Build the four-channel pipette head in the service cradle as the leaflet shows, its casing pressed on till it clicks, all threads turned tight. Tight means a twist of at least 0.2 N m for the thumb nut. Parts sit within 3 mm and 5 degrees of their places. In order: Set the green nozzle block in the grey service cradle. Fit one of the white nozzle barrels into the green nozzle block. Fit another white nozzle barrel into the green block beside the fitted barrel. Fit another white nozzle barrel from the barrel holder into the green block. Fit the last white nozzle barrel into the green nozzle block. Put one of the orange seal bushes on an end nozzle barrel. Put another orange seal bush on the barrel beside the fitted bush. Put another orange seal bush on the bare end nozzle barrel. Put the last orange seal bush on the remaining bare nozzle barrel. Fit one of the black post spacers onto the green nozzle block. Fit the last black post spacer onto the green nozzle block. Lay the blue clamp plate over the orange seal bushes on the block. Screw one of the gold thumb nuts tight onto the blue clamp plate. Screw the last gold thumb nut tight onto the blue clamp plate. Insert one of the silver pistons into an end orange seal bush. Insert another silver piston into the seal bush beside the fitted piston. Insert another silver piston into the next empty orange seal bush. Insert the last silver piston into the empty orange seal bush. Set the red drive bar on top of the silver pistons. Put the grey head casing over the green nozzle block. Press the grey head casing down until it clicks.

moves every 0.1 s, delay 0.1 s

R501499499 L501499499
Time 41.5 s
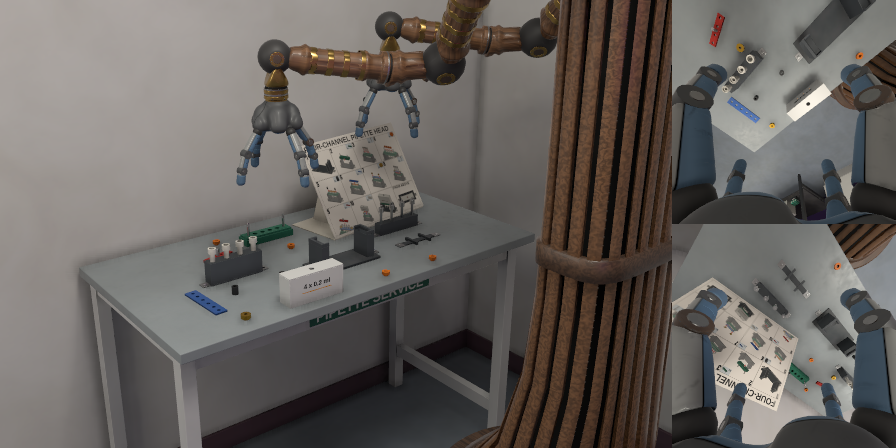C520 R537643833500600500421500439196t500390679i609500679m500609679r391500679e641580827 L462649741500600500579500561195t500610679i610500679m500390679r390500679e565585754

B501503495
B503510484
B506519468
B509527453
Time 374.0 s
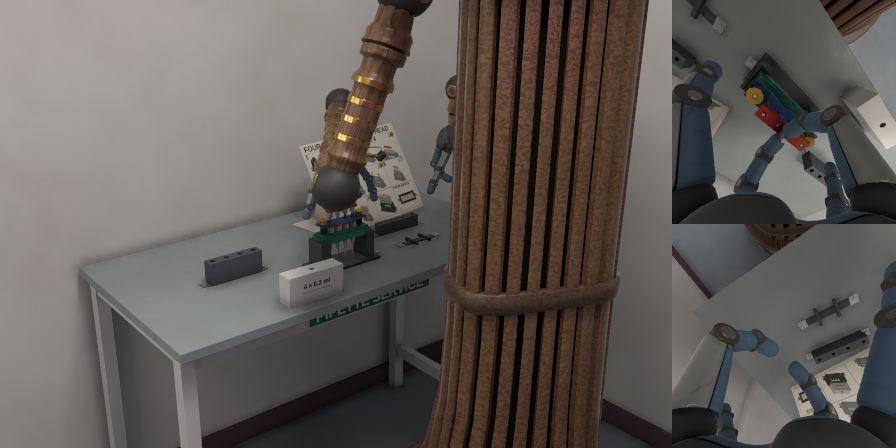C520 R587686828500600500421500561027t500477663i646500657m500523663r354500658e658645758 L501686780500600500560500420007t500513663i615500677m500487663r383500677e498640679

Lt500502499m500498499
L501499499t500503499m500497499
L501492499t500508500i513500494m500492500r488500493
L501484499500501500500t500507501i517500491r483500490
L501482499i517500490r481500488e500501507
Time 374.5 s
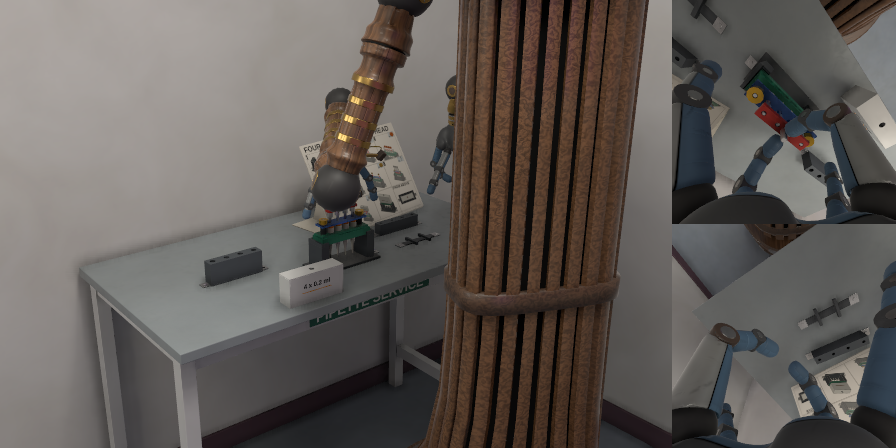C520 R587686828500600500421500561027t500477663i646500657m500523663r354500658e658645758 L501684780500600500560500420018t500519662i622500674m500481662r378500674e498640680

L501484499i516500489r482500488e500501507
L501490499i514500490r488500491
Li510500492r492500494
Li505500495
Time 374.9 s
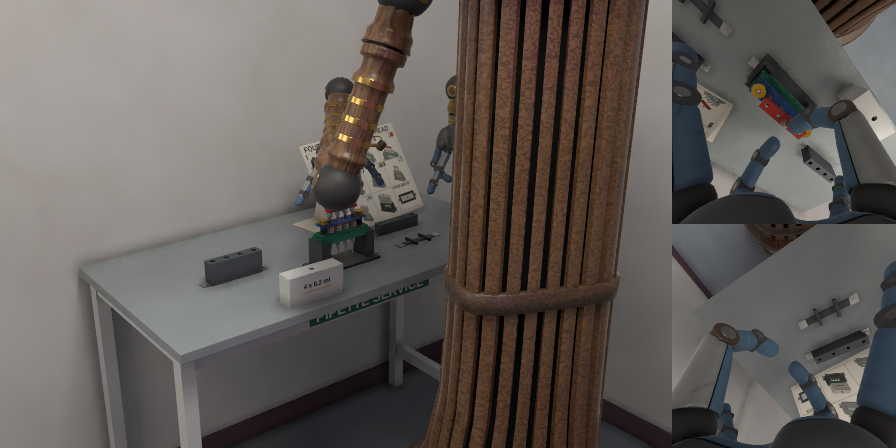C520 R587686828500600500421500561027t500477663i646500657m500523663r354500658e658644758 L501678780500600500560500420025t500522663i642500661m500478663r358500661e498640681

Li502500498r495500496
Li505500496
Li505500496r498500498
Lt500503503i502500499m500497503r501500501
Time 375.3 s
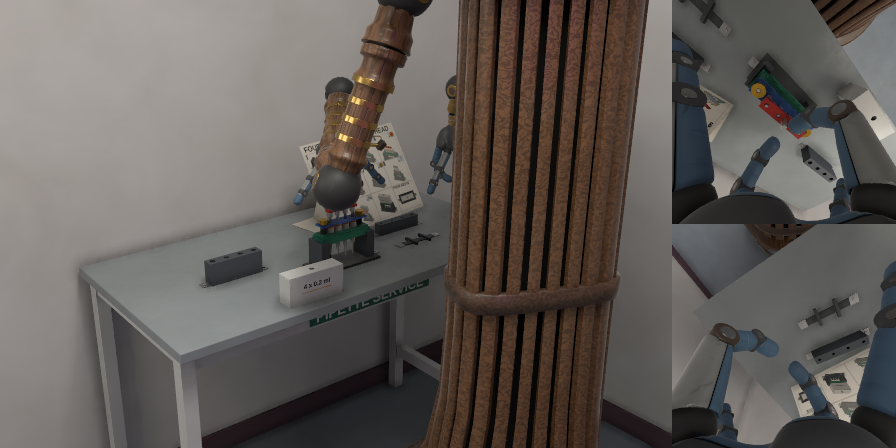C520 R587686828500600500421500561027t500477663i646500657m500523663r354500658e658644758 L501678780500600500560500420025t500522663i644500659m500478663r354500658e498640681

Lt500522514i491500507m500478514r510500508
Lt500547519i478500515m500451519r523500515
Lt500570513i470500517m500431513r531500517
Lt500560503i474500514m500438503r526500513
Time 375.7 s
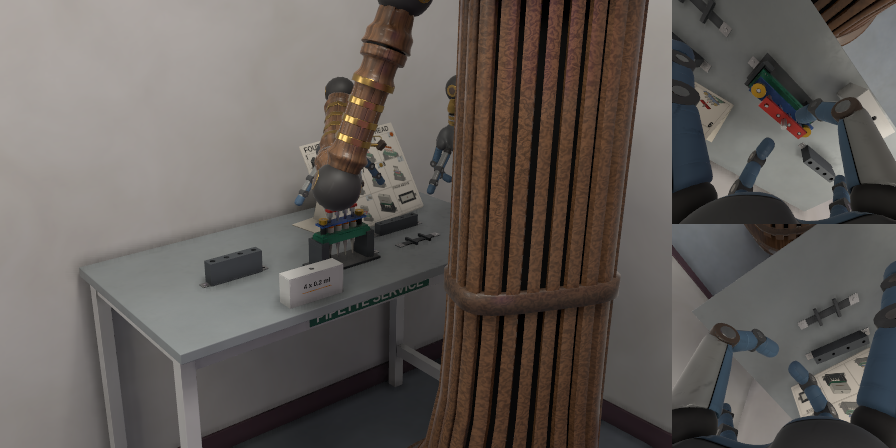C520 R587686828500600500421500561027t500477663i646500657m500523663r354500658e658644758 L501678780500600500560500420092t500556681i631500669m500445681r370500669e498640681

Lt500540496i484500507m500457496
hold
Lt500507498
hold
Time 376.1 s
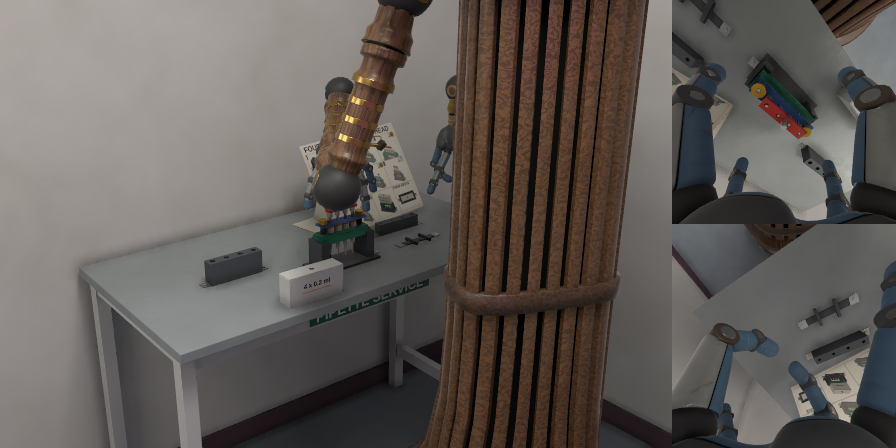C520 R587686828500600500421500561027t500477663i646500657m500523663r354500658e658644758 L501678780500600500560500420195t500609679i610500679m500392679r390500678e498640681

L501494498t500489500i494500500m500505500r506500500
L500485497500501500500t500487500i489500500m500511500r512500500e485495504
L498482492500503500500t500489500i488500500m500511500r512500500e465485498
L496488484500507500500t500494500i489500500m500511500r511500500e457478487
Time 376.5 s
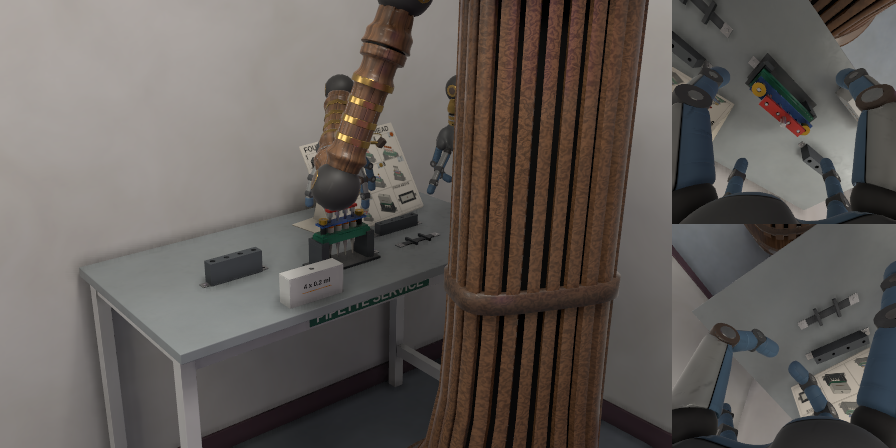C520 R587686828500600500421500561027t500477663i646500657m500523663r354500658e658644758 L501674779500600500559500419180t500598679i601500679m500399679r399500679e491638681

L492498474500510500500t500495500i489500500m500511500r512500500e462474473
L489507465500514500500t500496500i489500500m500511500r512500500e469472461
L488511459500516499500t500495500i489500500m500511500r512500500e475469454
L487512457500517499500t500493500i489500500m500511500r512500500e479466452
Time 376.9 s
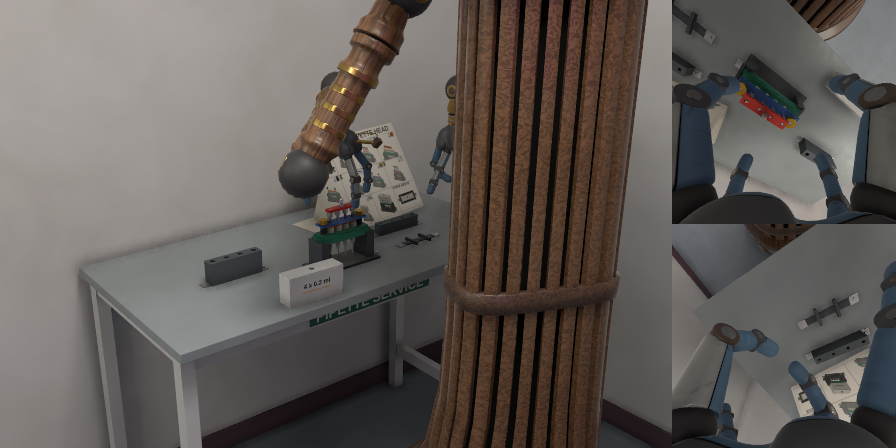C520 R587687828500600500421500561027t500477663i646500657m500523663r354500658e658645758 L497675768499600500544500410160t500592679i587500679m500412679r414500679e476625665

L487513457500517500500t500492500i489500500m500511500r512500500e482464454
L487513457499517500500t500492500i488500500m500511500r512500500e493468455
L486513458499517499500t500492500i488500500m500511500r512500500e497468457
L486513458500517499500t500491500i488500500m500511500r512500500e506471457
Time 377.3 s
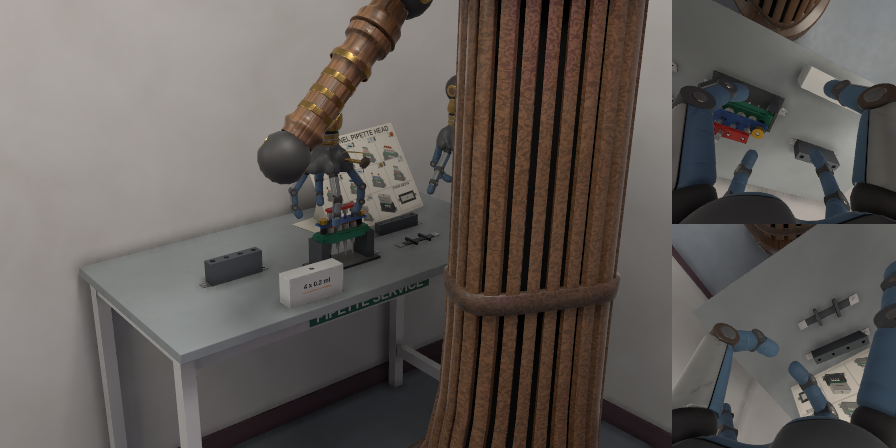C520 R587686828500600500421500561027t500477663i646500657m500523663r354500658e658644758 L490681749499600500519500402137t500582679i574500679m500426679r428500679e471610645

L486513457500517500500t500491500i488500500m500512500r512500500e523482456
L487514458500517500500t500491500i488500500m500512500r512500500e538491458
L489519462500515500500t500490500i495500500m500511500r505500500e542498466
L492527470500511500500t500488500i495500500m500506500r505500500e540505478
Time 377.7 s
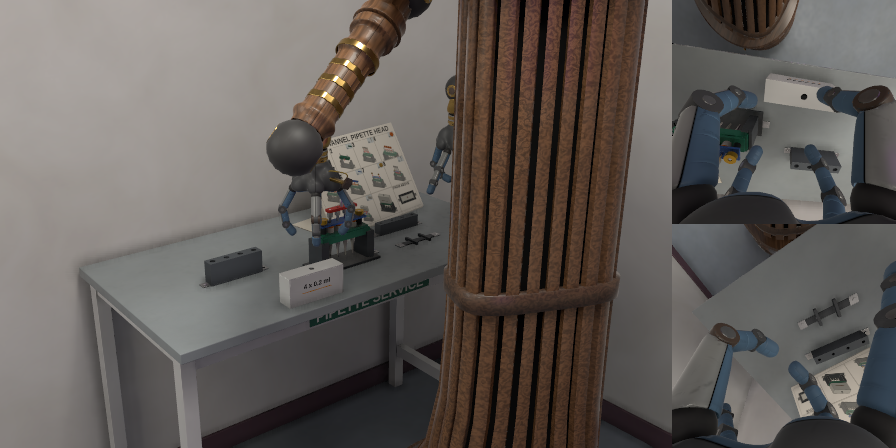C520 R587686828500600500421500561027t500477663i646500657m500523663r354500658e658644758 L484688731500600500493500400112t500571679i560500679m500439679r442500679e485604626

L495530481499507500500t500488500i496500500m500504500e536513490
L498527492499504501500t500496499i493500498m500508498r507500498e531517500
L500519498t500482495i470500491m500529491r528500491e522515503
L501508499t500496500i499500500m500499500r499500500e510508502
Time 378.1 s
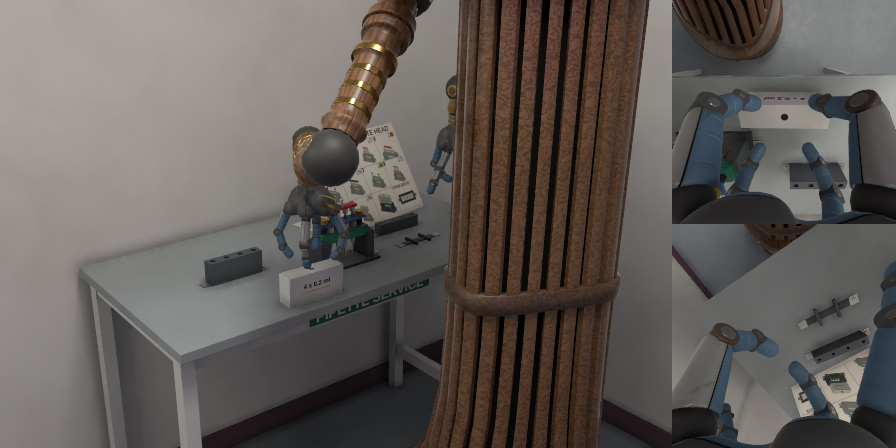C520 R587686828500600500421500561027t500477663i646500657m500523663r354500658e659644758 L482700724500600500483500401091t500559679i553500678m500448678r448500678e498610624

Lt500485497i486500496m500513496r513500496
Lt500505502i515500504m500485504r485500504
hold
hold
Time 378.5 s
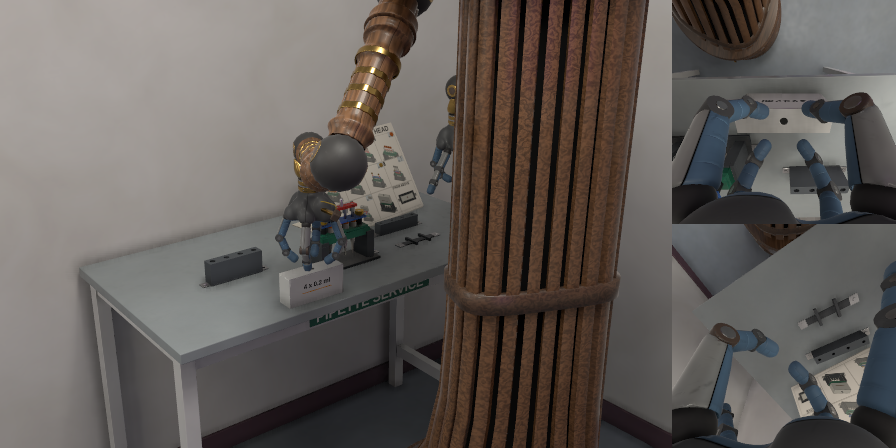C520 R587686828500600500421500561027t500477663i646500657m500523663r354500658e659644758 L482701724500600500483500401076t500550678i546500677m500454677r454500677e499610624

hold
hold
hold
L501512500
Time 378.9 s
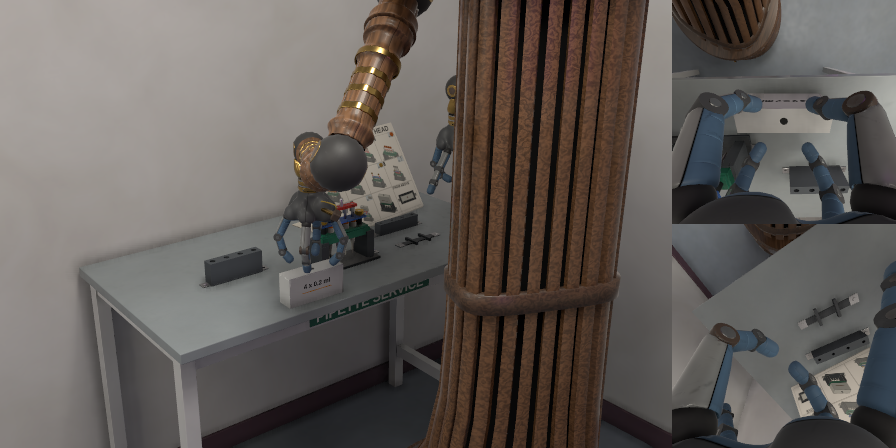C520 R587686828500600500421500561027t500477663i646500657m500523663r354500658e659644758 L482701724500600500483499401089t500555679i555500679m500446679r445500679e499610624

L501525500501500499500
L500530501
L500526500
L501515500
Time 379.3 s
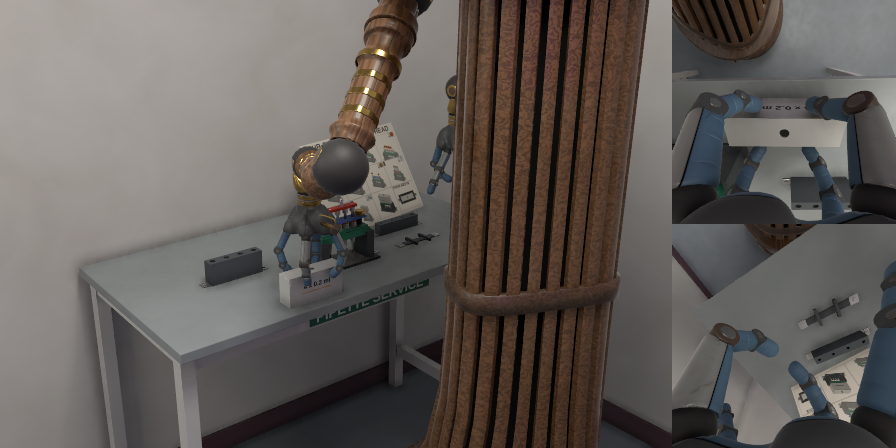C520 R587686828500600500421500561027t500477663i646500657m500523663r354500658e659644758 L481713725501600500483500401089t500555679i555500679m500446679r445500679e500613627

hold
L501500499
hold
L501499499t500498500i497500500m500503500r502500500
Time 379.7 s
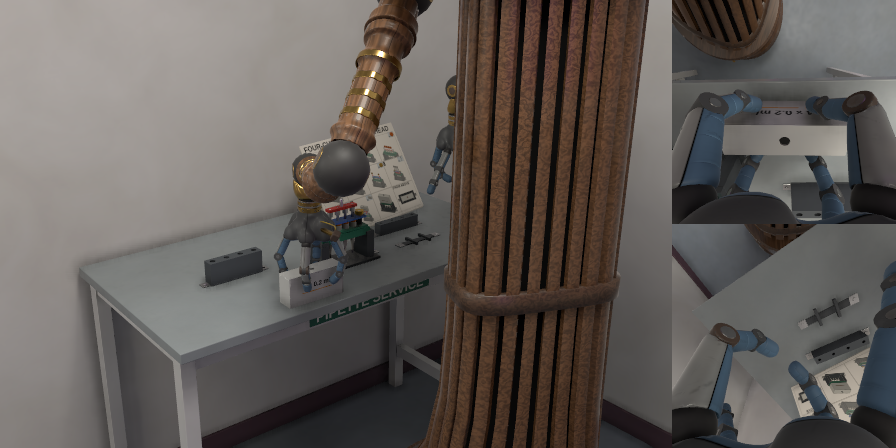C520 R587686828500600500421500561027t500477663i646500657m500523663r354500658e659644758 L481714725501600500483500401089t500555679i555500679m500446679r445500679e500614627

Lt500495500i495500500m500505500r504500500
Lm500505500r504500500
Lt500496500i495500500m500505500r504500500
Lt500496500i495500500m500505500r504500500
Lt500496500i495500500m500505500r504500500
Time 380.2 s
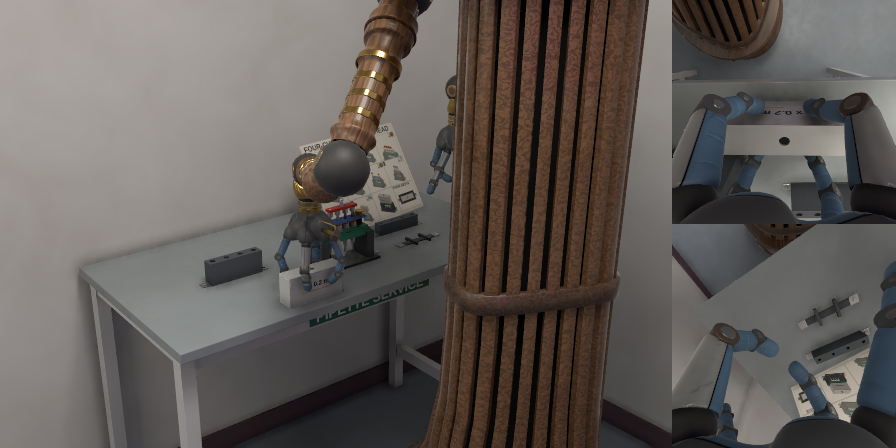C520 R587686828500600500421500561027t500477663i646500657m500523663r354500658e659644758 L481714725501600500483500401078t500549679i549500679m500452679r450500679e500614627

Lt500496500i495500500m500505500r504500500
Lt500495500i495500500m500501500r504500500
Lt500501500i501500500r504500500
Lt500494498i489500496m501511496r510500497
Lt500486494i478499491m501523491r521500492
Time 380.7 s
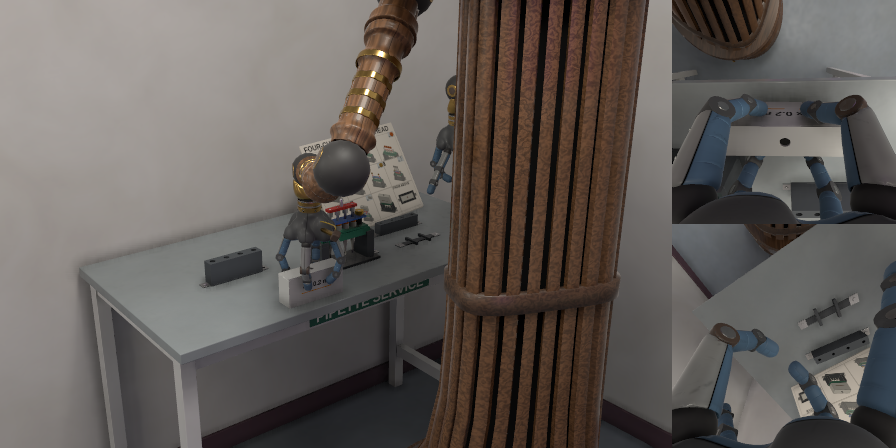C520 R587686828500600500421500561027t500477663i646500657m500523663r354500658e659644758 L481714725501600500483500401072t500546679i546500679m500454679r454500679e500614627

Lt500479492i470499487m501531487r528500488
Li473497488m502527488r525502489
Li476494490m505525489r523506490
Li477493490r523508490
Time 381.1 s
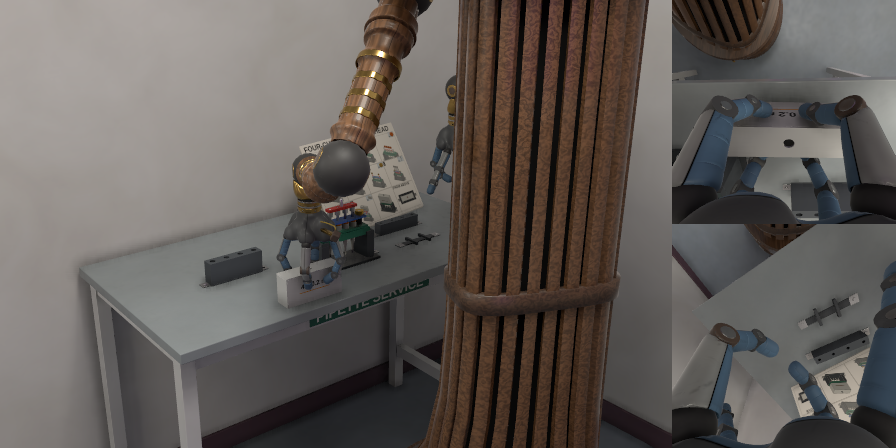C520 R587686828500600500421500561027t500477663i646500657m500523663r354500658e659644758 L481714725501600500483500401062t500542677i540504677m497460677r459496677e500614627

Li477492490r523509490
L501497499m506524489
L501487499i477491491m507524490r523510491
L501474500
L502461502i477490490m508524490r523511490
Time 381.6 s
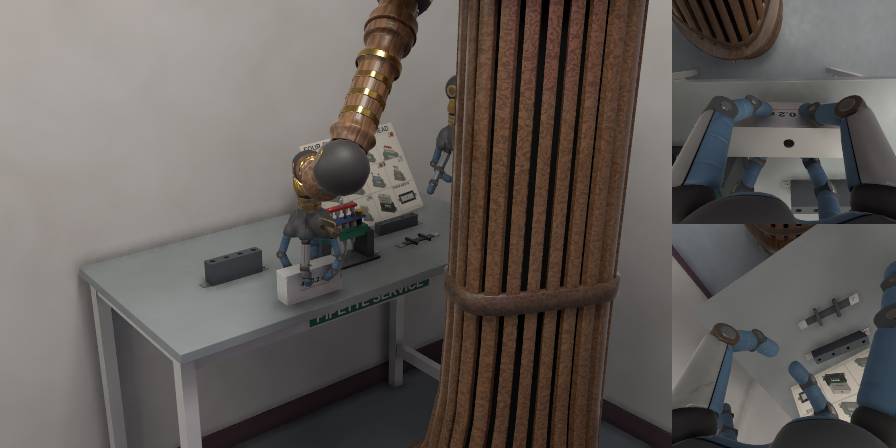C520 R587686828500600500421500561027t500477663i646500657m500523663r354500658e659644758 L481709725500600500484501401062t500542678i540504677m497460677r459496677e500612625

L503452504e493493497
L505450511i477489490r523513490e490498503
L508452519e488507513
L511456528i477488490m510524490r523514490e487517524
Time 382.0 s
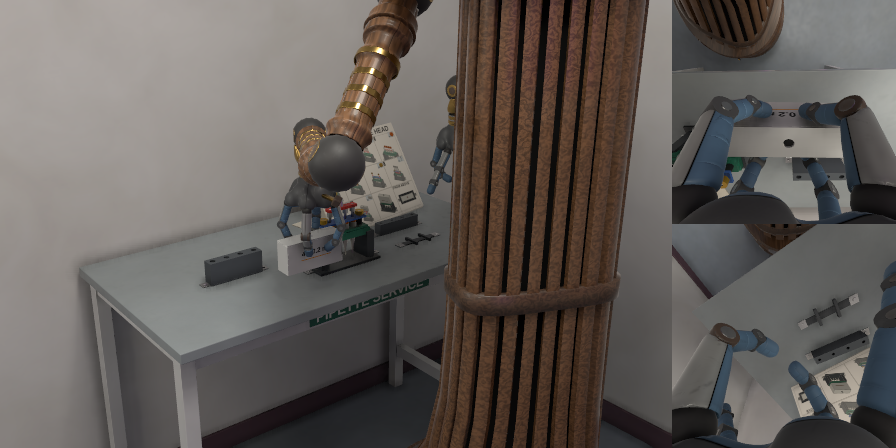C520 R587686828500600500421500561027t500477663i646500657m500523663r354500658e659644758 L483688730500600501484501401062t500542678i540503677m496460677r459497677e497612626

L513461535e487524535
L515467540e488530545
L516471542500499500500i477487489m511524489r523515489e490533552
L517473543e494534558
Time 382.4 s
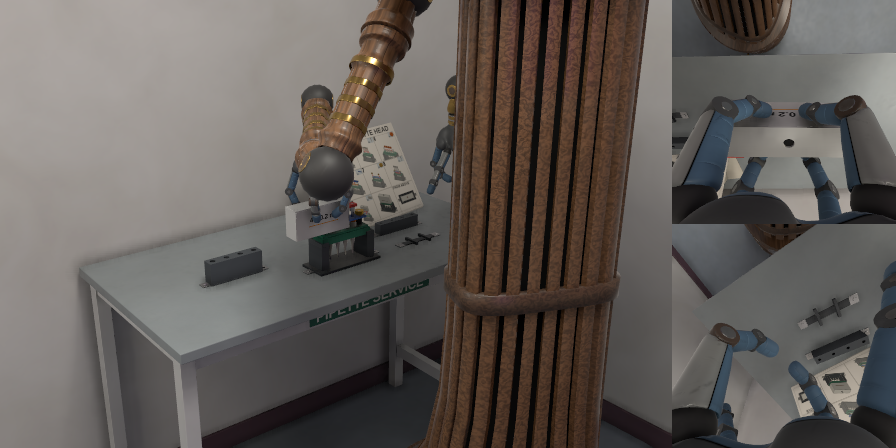C520 R587687828500600500421500561027t500477663i646500657m500523663r354500658e659645758 L489673746501600501484501401062t500542678i540503677m496460677r459497677e492624644

L516474542i477486489m512524489r523517489e496529559
L513479534e483513547
L510484524e468497533
L508487519i477485489m513524489r523518489e462490527
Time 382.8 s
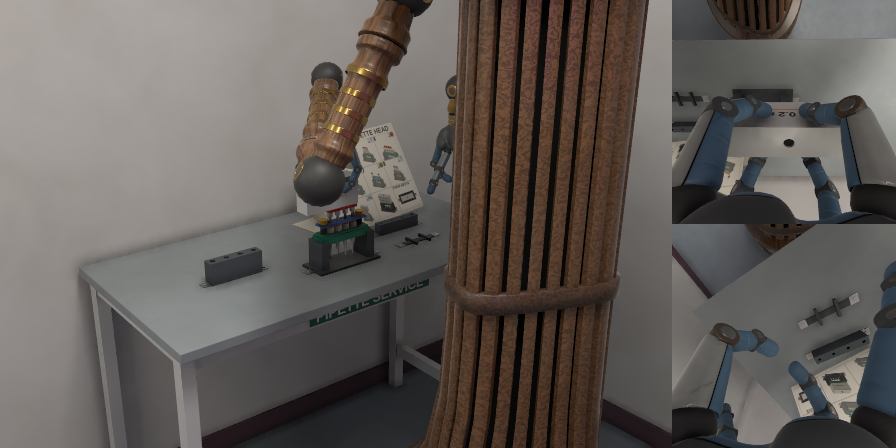C520 R587687829500600500421500561027t500477663i646500657m500523663r354500658e658645758 L494664762500600500484500401062t500542678i540503677m496460677r459497677e485630664

L508487520e464488528
L509486523i476484489m514524489e466488533
L510484525e467487537
L511485526500499500500e470487539
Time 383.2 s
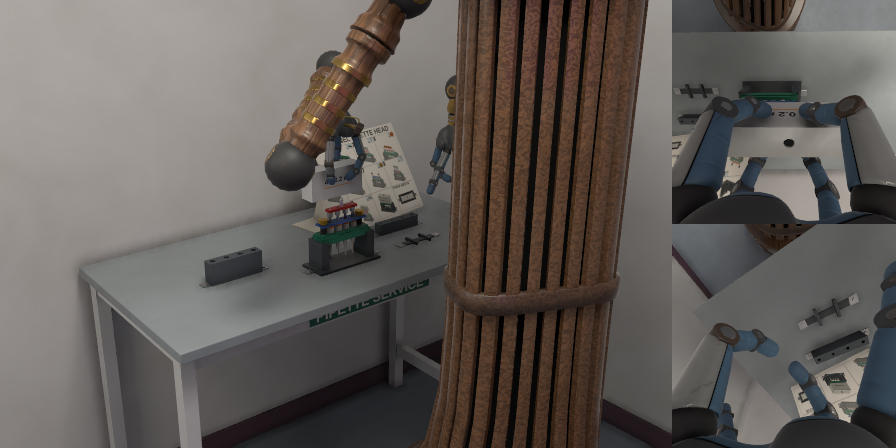C520 R587686828500600501421500561027t500477663i646500657m500523663r354500658e658645758 L498658772500600500485500401062t500542678i540503677m496460677r459497677e470625679

L510494524i476483488m515524489e475487532
L509505520e480487523
L505515512e481485510
L503520504e482484501
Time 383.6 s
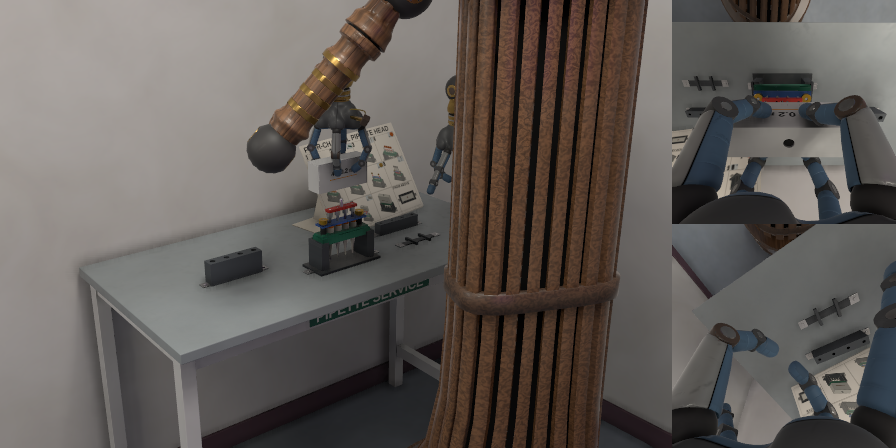C520 R587687829500600500421500561027t500477663i646500657m500523663r354500658e658644757 L501660781500600499486499401062t500542678i540503677m496460677r459497677e460619690

L501514499i476482489m516524489e489490497
Le496497498
hold
L501499499t499482492m517524488
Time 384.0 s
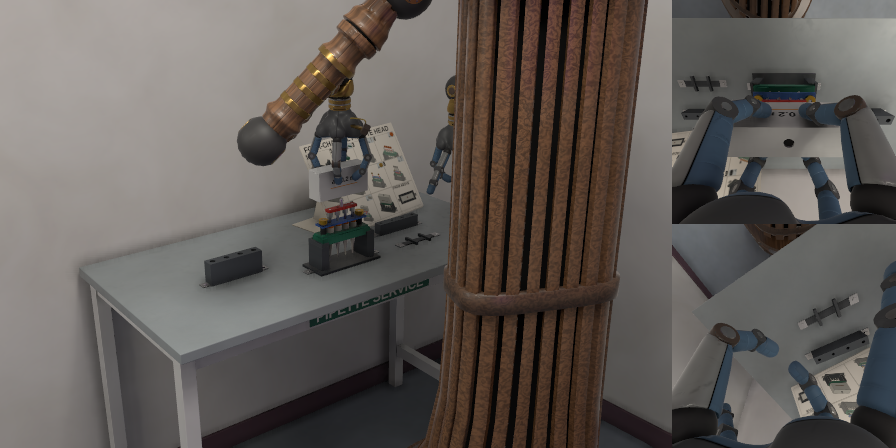C520 R587686828500600500421500561027t500477663i646500657m500523663r354500658e658645758 L501664781500600500485500401062t500542678i540503677m496460677r459497677e457616689

hold
hold
Lt499482492m518524488r522518489
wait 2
L505501500
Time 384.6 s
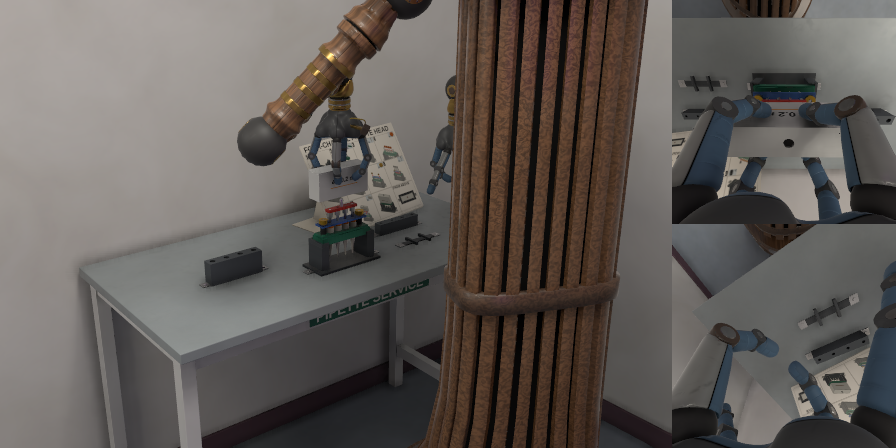C520 R587686828500600500421500561027t500477663i646500657m500523663r354500658e658645758 L501664781500600500485500401062t500542678i540503677m497460677r459497677e457616689

L507503500
L506502500
hold
hold
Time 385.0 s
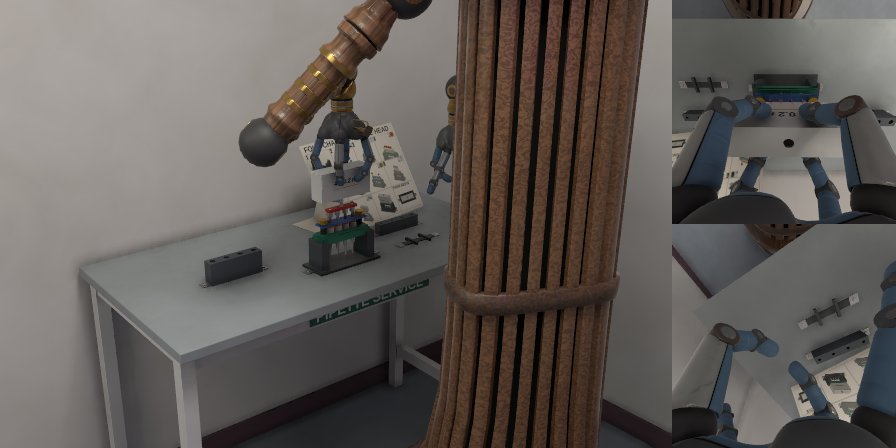C520 R587686828500600500421500561027t500477663i646500657m500523663r354500658e658645758 L502665781500600500485500401062t500542678i540503677m497460677r459497677e458617690

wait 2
L501509499
L501519499
L502524499
L502525499
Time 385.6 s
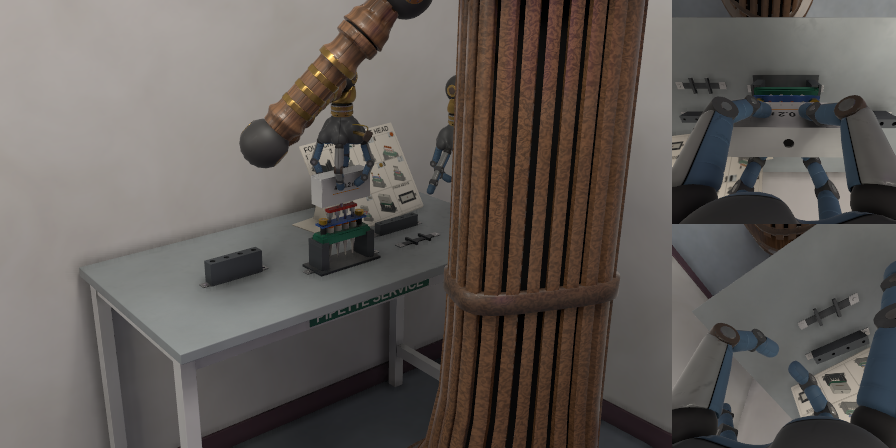C520 R587686828500600500421500561027t500477663i646500657m500523663r354500658e658645758 L502671781500600500485500401062t500542678i540503677m497460677r459497677e459618688

L501526499e502501496
L501526499e502501496
L501524499e503502497
L502520499e503503498
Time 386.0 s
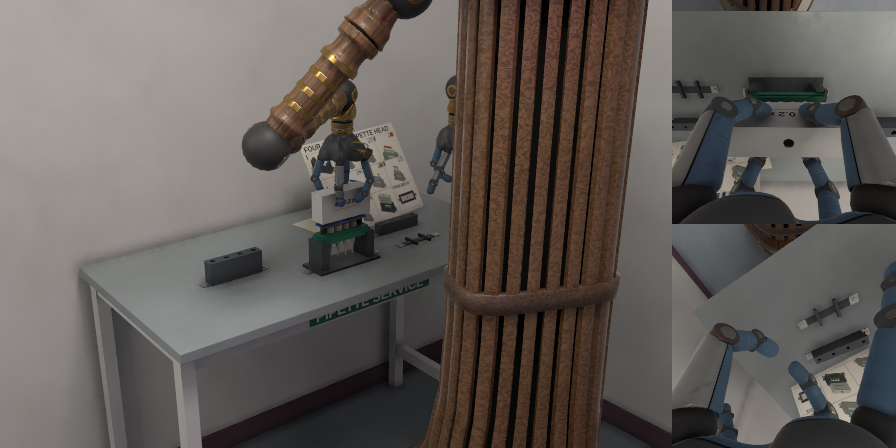C520 R587686828500600500421500561027t500477663i646500657m500523663r354500658e658644758 L502683781500600500485500401062t500542678i540503677m497460677r459497677e461619686

L501510499
L501502499
hold
hold
hold
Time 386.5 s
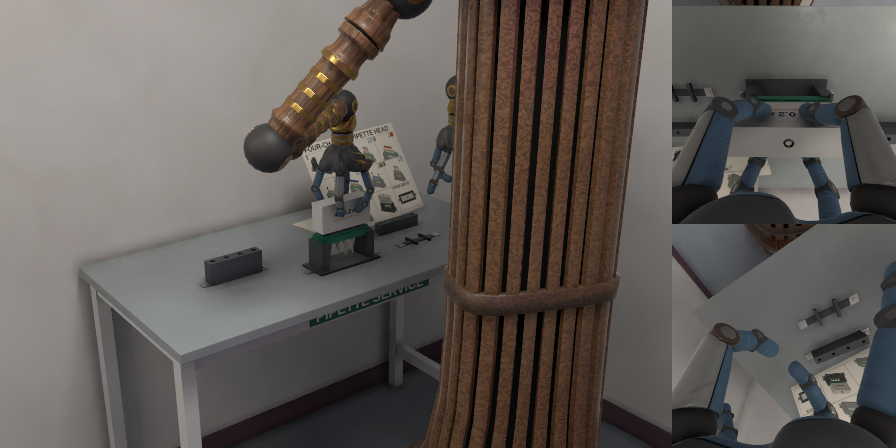C520 R587686828500600500421500561027t500477663i646500657m500523663r354500658e658645758 L503687781500600500485500401062t500542678i540503677m497460677r459497677e461619685

L501500499
L501502500500499500500
L501504500
L501505499
L501504499
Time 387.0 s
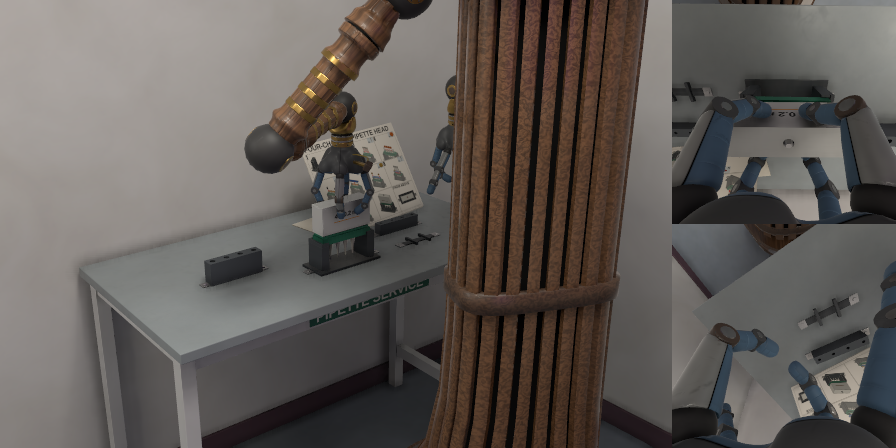C520 R587686828500600500421500561027t500477663i646500657m500523663r354500658e658645758 L502689781501600500486500401062t500542678i540503677m497460677r459497677e462620685

L501503500
L501502499
L501500499
hold
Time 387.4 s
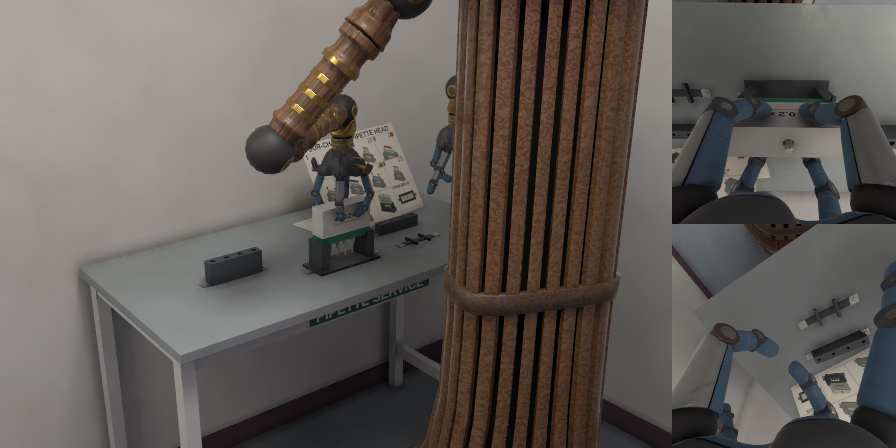C520 R587686828500600500421500561027t500477663i646500657m500523663r354500658e658645758 L502690781500600500486500401062t500542677i540503677m497460677r459497677e462620685

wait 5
L500500500t499487495i482488493m513518493r517512494
Lt500496499i495496499m504505499r505504499
L501500499501499500500t500501500i501500500m500499500r499500500
Lt500501500m500499500r499500500
L501500500500500500500t500502500i502499500m501498500r498501500
Lt500502500i502498500m501498500r498502500
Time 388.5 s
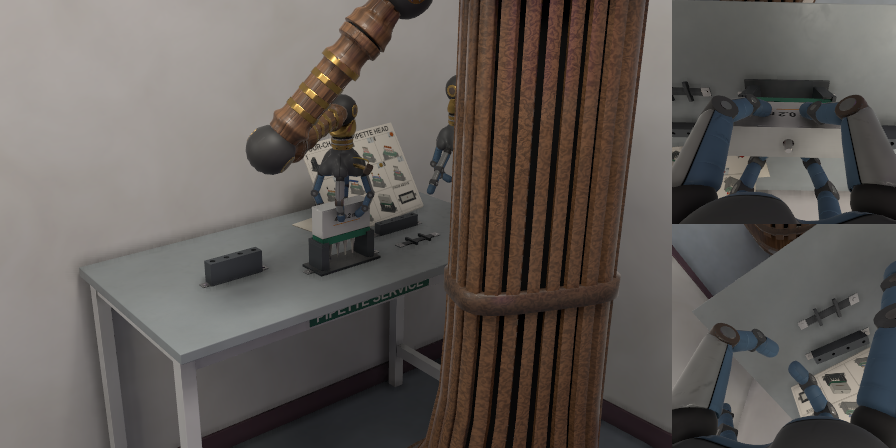C520 R587686828500600500421500561027t500477663i646500657m500523663r354500658e658645758 L502690781501600501487501401066t500544678i542504678m496458678r457496677e462620685

Lt500507500i509497500m502492500r493502500
L501498499t500509500i512496500m503490500r490503501
L501486499t500509501i512496501m502492501
L500472499t500503501i505498501m502495501r496502501e494495504
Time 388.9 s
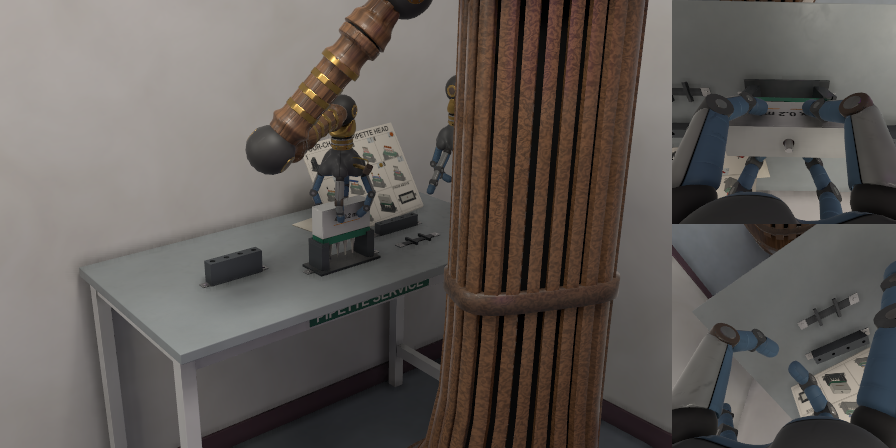C520 R587686828500600500421500561027t500477663i646500657m500523663r354500658e658645758 L502689781501600500487500401082t500552678i551501678m499450678r449498678e462620685

L499468498i500500501
L498472496500501501500
L499483497i499500500
hold
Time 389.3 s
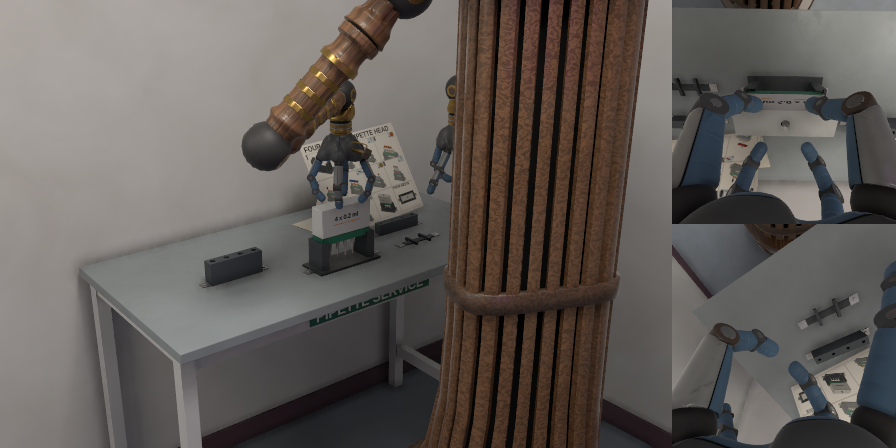C520 R587686828500600500421500561027t500477663i646500657m500523663r354500658e658644758 L501677780500600501486501401087t500554679i553500679m500447679r447500678e459617685

hold
hold
Lt500497500i497500500m500503500r502500500
Lt500491500i492500500m500508500r507500500
Lt500488500i488500500m500512500r511500500
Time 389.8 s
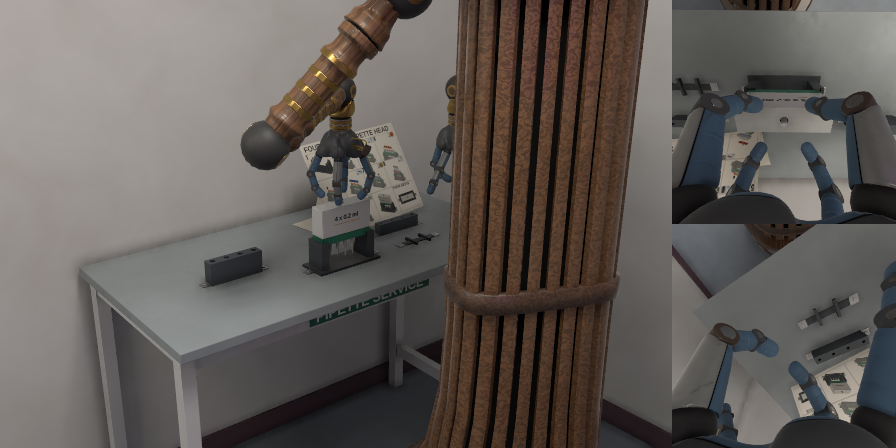C520 R587686828500600500421500561027t500477663i646500657m500523663r354500658e658644758 L501677780500600500486500401084t500552679i552500679m500448679r448500678e459618686

Lt500488500i488500500m500512500r511500500
Lt500488500i488500500m500512500r511500500
Lt500488500i488500500m500512500r511500500
Lt500489500i487500500m500512500r511500500
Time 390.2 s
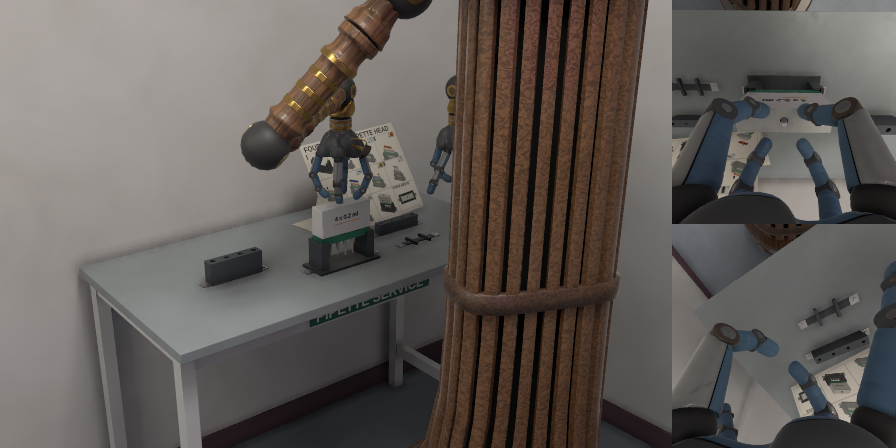C520 R587686828500600500421500561027t500477663i646500657m500523663r354500658e658644758 L501677780500600500486500401054t500536679i538500679m500463679r461500679e459618686

Lt500494500i494500500m500505500r511500500
Lt500496500i494500500m500505500r505500500
Lt500499500i499500500m500501500
Lt500493497i490500496m500510496r507500497
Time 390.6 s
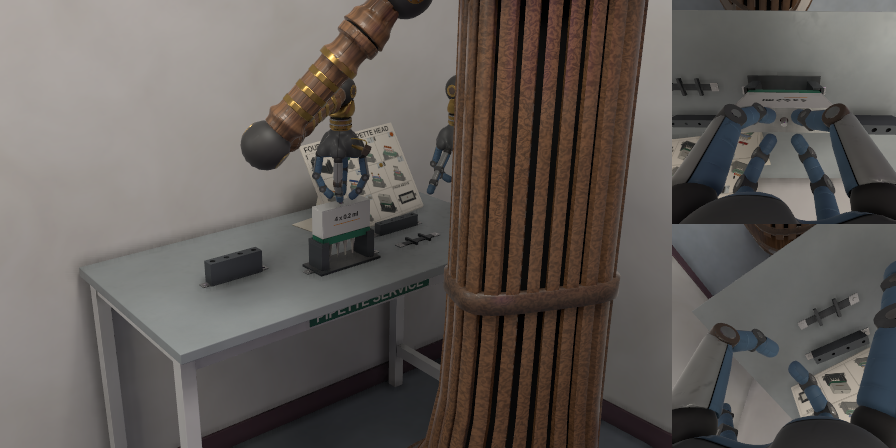C520 R587686828500600500421500561027t500477663i646500657m500523663r354500658e658644758 L501677780500600500486500401036t500527679i528500679m500472679r471500679e459618686

L501504499t500499500i499500500m500502500r502500500
L501508499t500501500
L501509499
L501508499
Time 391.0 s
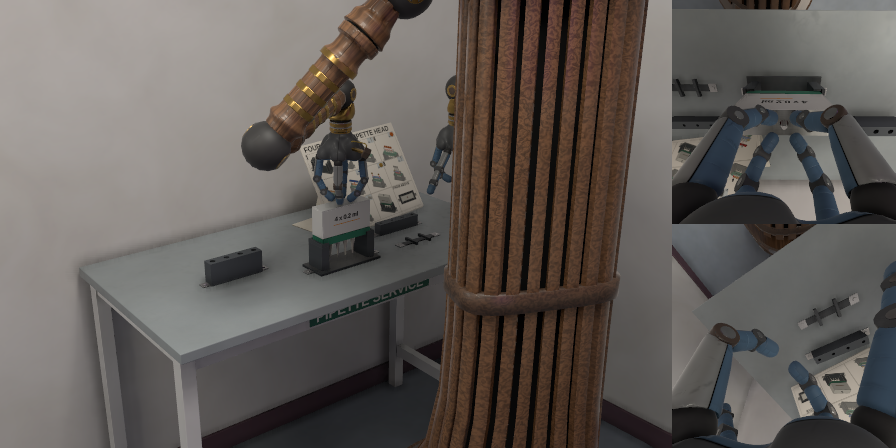C520 R587686828500600500421500561027t500477663i646500657m500523663r354500658e658644758 L501680780500600500486500401032t500526678i526500679m500474679r473500679e460618685

L501508499i501500500
L501510499
L501511500t500501501
Lm501498501r500501501
